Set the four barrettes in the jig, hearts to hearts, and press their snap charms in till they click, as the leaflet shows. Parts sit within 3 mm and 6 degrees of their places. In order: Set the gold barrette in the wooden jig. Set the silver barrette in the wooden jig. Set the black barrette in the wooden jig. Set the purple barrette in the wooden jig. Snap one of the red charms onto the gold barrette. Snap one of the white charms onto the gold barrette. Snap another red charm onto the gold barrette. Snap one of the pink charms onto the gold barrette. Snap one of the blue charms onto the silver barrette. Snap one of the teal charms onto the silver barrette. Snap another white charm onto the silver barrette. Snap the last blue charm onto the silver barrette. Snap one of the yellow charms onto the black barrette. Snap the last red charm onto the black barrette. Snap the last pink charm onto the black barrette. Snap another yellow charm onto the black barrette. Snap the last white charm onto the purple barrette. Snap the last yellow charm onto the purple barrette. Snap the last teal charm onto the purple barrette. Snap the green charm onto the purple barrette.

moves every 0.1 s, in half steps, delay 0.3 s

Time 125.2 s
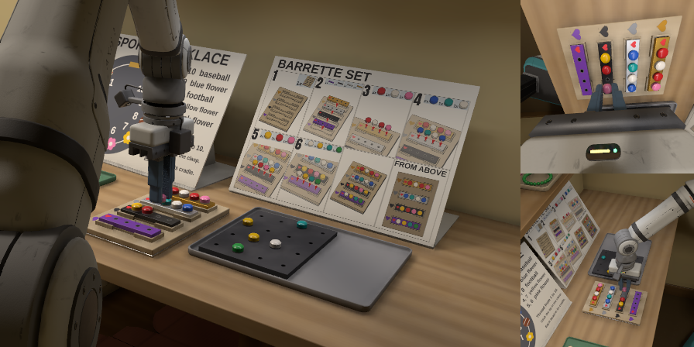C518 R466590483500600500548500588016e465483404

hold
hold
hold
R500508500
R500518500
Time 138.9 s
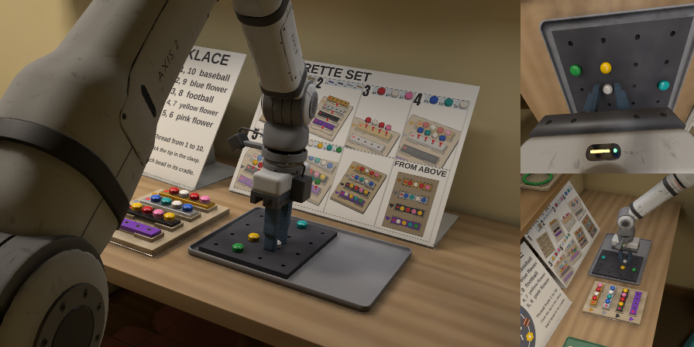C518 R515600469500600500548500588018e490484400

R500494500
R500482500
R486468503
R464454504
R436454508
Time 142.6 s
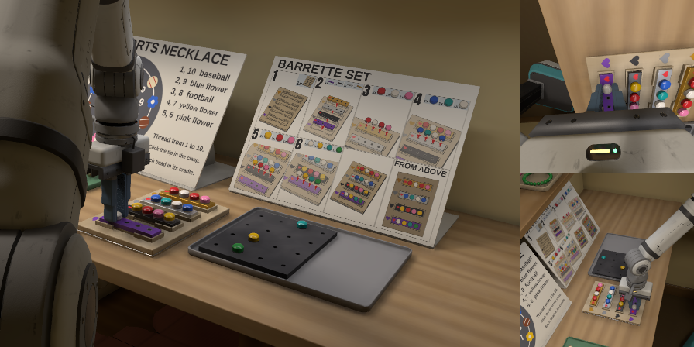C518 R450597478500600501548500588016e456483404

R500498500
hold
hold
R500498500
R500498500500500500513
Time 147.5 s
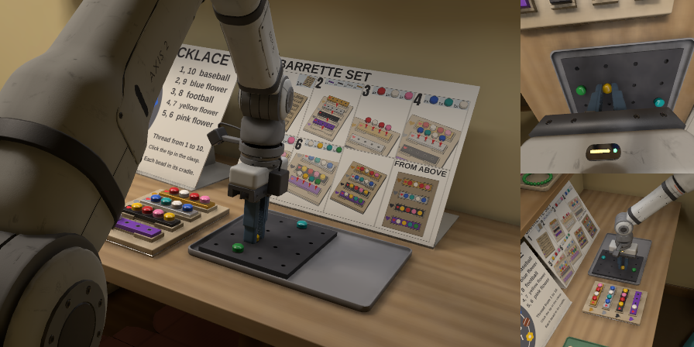C518 R506600473500600500548500588016e485485402

R428458500
R412468502
R402482504
R400490502
R400494502
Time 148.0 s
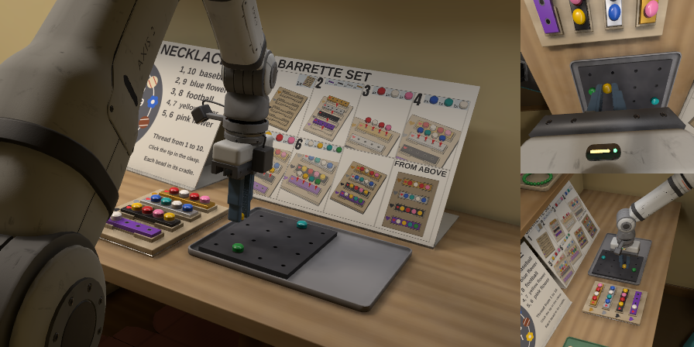C518 R495590474500600500548500588016e477478398

R402496502
R406500503
R416502501
R434506501
R453510500
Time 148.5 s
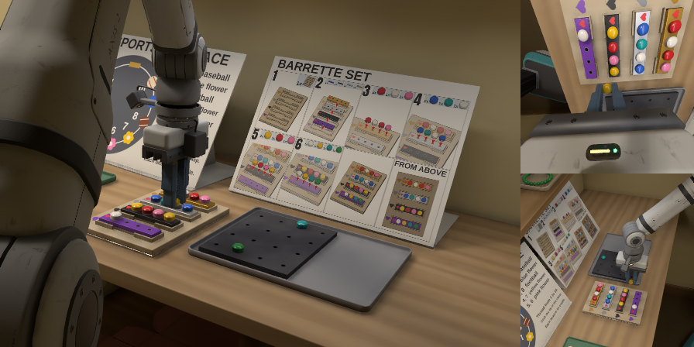C518 R469588474500600500548500588016e465477398

R474514502
R488516501
R496512501
R498508500
R500504500
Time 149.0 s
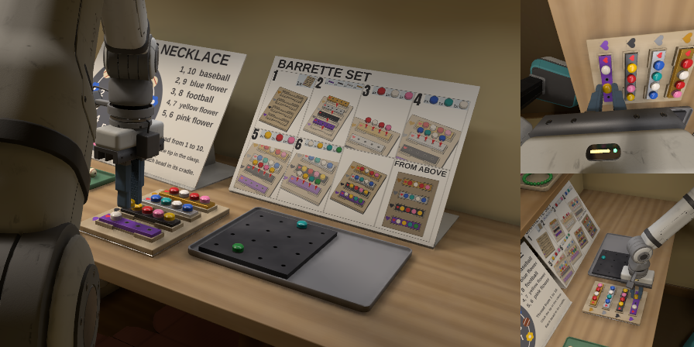C518 R455590475500600500548500588016e459478399

hold
hold
R500508500
R500518500
R500520500
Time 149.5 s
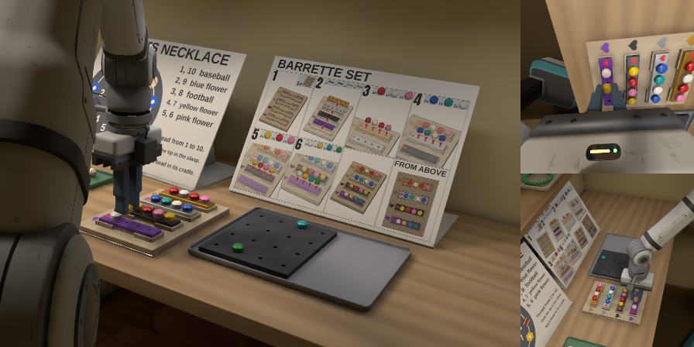C518 R455592475500600500548500588016e459479399

R500516500
R500516500
R500518500
R500520498
R500524498
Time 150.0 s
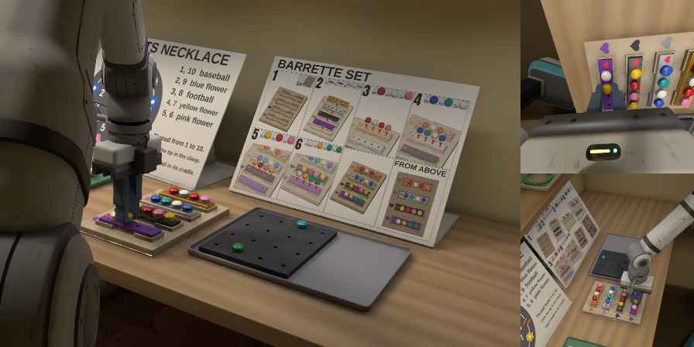C518 R455596475500600500548500588016e459481402

R500526498
R500524498
R500510498
R500500498
R500496498
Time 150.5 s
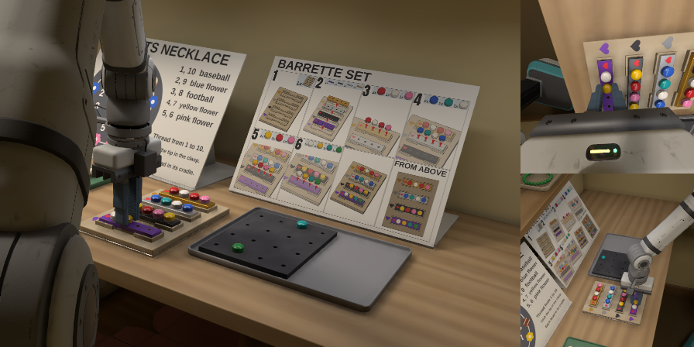C518 R455597475500600501548499588016e459481402

hold
hold
hold
R500500500500500500513
hold
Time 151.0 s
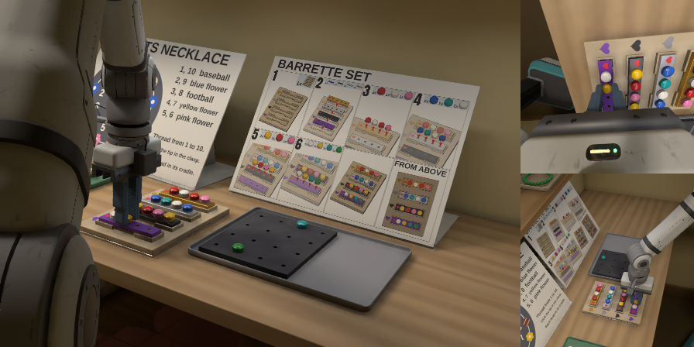C518 R455596475500600500548500588016e459480401

hold
R500498500
R500486500
R504472501
R524466505
R545470510
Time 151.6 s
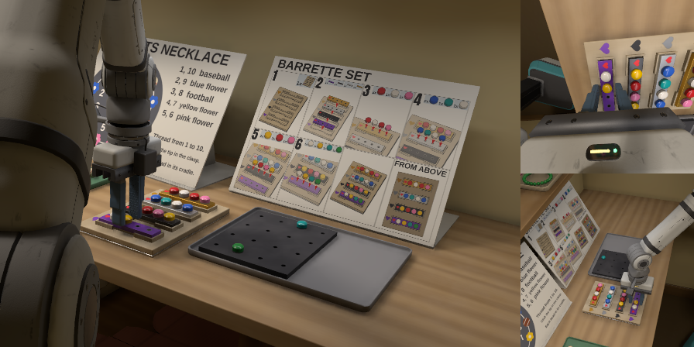C518 R455595475500600500548500588029e459480401

R571478515
R588484519
R597492519
R599496520
R599498520
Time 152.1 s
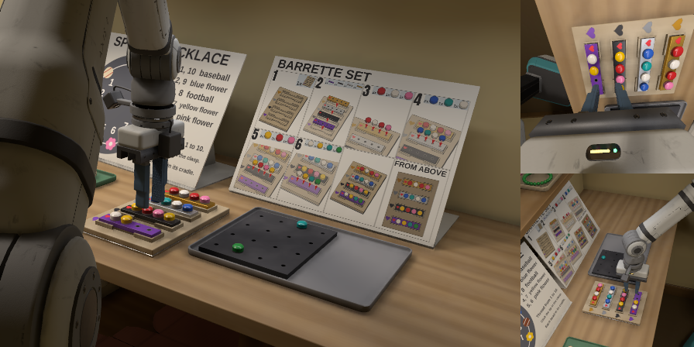C518 R471588478500600500548500588029e466479400

R599498522
R599500522
R599500522
R599502520
R597506521
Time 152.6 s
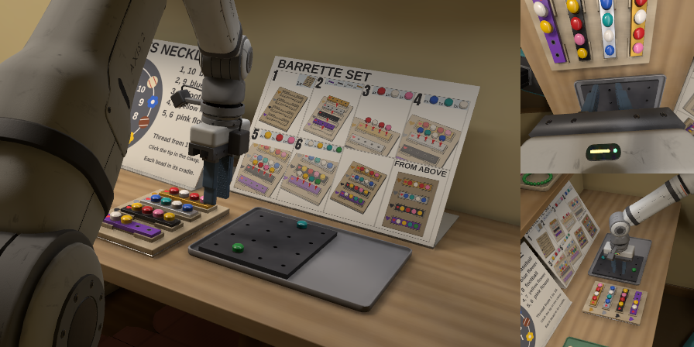C518 R495588484500600500548500588029e479484404

R591512520
R584516518
R565520514
R547524508
R526524504
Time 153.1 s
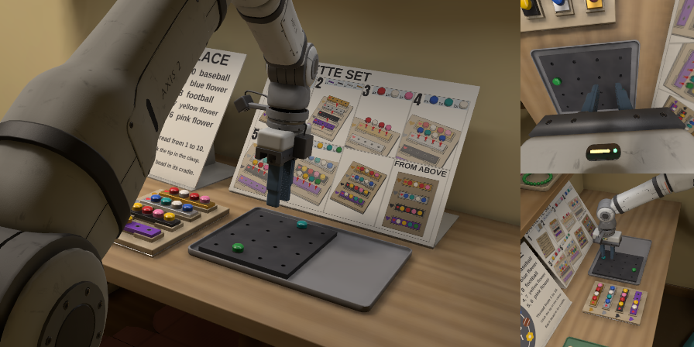C518 R520590489500600500548501587029e491495409

R513520503
R502512502
R500506500
hold
R500502500
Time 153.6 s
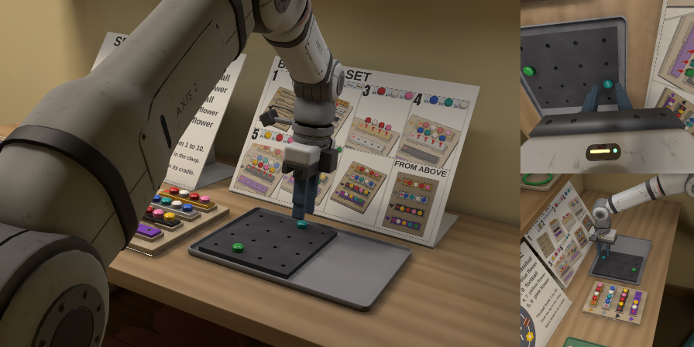C518 R527595490500600500548500587029e495501411

hold
hold
R500512502
R500522502
R500522502
